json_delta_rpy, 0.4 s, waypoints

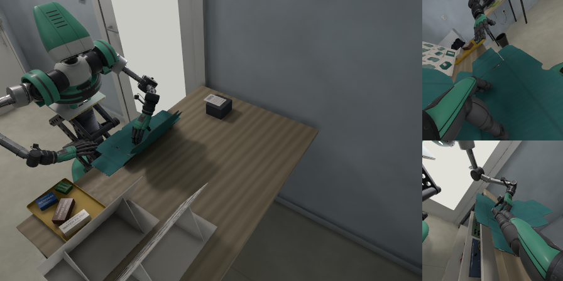R 396 -299 847, 12 38 -92, 26 88 40, 30, tips 57 103 74, 27 143 97, 4 153 102, -18 145 98, -39 120 88. L 517 4 842, -2 1 -100, 2 100 0, 96, tips 15 13 123, 21 -104 125, 4 -106 125, -12 -107 122, -28 -104 102. Base. Camera 1517 -764 1931, -42 59 -69, 82 57 -1

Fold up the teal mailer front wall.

{"right": {"position": {"x": -81.1, "y": 35.3, "z": -30.3}, "rotation": {"roll": 1.2, "pitch": -0.1, "yaw": 3.5}, "grip": 0.30, "thumb": {"thumb_x": -2.0, "thumb_y": 0.3, "thumb_z": 0.1}, "index": {"index_x": -0.1, "index_y": 0.1, "index_z": 0.8}, "little": {"little_x": -1.1, "little_y": 2.5, "little_z": -3.5}}, "left": {"position": {"x": -0.2, "y": -0.1, "z": -17.0}, "rotation": {"roll": -0.1, "pitch": -0.1, "yaw": 0.1}, "thumb": {"thumb_x": -0.1, "thumb_y": 0.0, "thumb_z": 0.2}, "index": {"index_x": 0.0, "index_y": -1.3, "index_z": -0.5}, "middle": {"middle_x": -0.1, "middle_y": 0.5, "middle_z": 0.5}, "ring": {"ring_x": 0.0, "ring_y": -0.2, "ring_z": -0.1}, "little": {"little_x": 0.5, "little_y": 0.1, "little_z": 0.2}}, "base": {"forward": -0.1, "left": -0.1, "turn_left": 0.0}}
